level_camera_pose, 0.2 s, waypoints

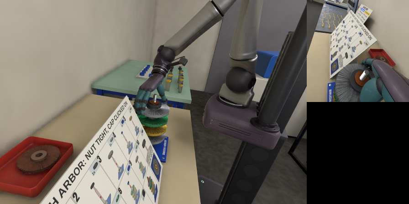R 39 295 585, 20 95 -22, -70 -1 -72, 96, tips 15 -15 120, 21 119 116, 3 118 119, -13 114 118, -28 110 98. Base. Camera 478, 5 41 91, 99 -11 0
R510574396520595478430499428096t500500500i500500500m500500500r500500500l500500500 B500500500

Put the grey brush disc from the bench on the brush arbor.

R510572396521595478430499428096t503493496i500505495m500505495r500508494l500507493
